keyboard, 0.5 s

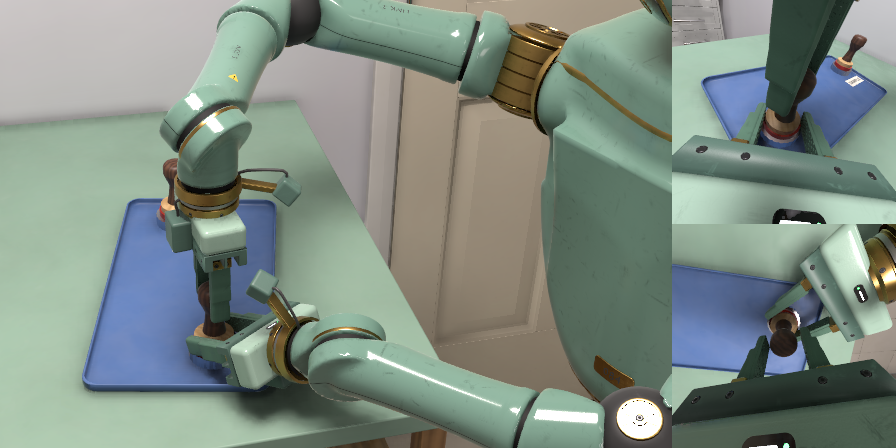R -115 690 939, 0 100 0, 39 -1 -92, 44. L -112 741 938, -70 36 62, 66 -1 75, 48. Base. Camera 775, 2 53 85, 100 -3 0

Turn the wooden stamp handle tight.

R> x44 L> x10
